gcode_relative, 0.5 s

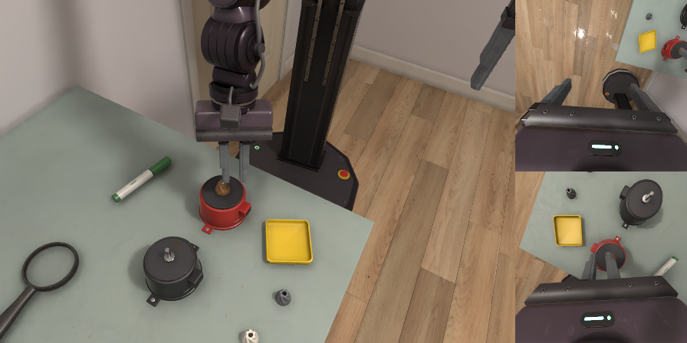R 587 -7 920, 25 12 -96, 43 -90 0, 16. L 522 325 1148, 0 0 -100, 0 -100 0, 110. Camera 938 142 1384, -61 -19 -77, -35 93 5

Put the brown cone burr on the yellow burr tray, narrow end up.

T1 G91 G1 X-2.5 Y-22.9 Z-0.5 A0.0 B0.0 C0.0 S53.4
T2 G91 G1 X-0.1 Y0.2 Z0.0
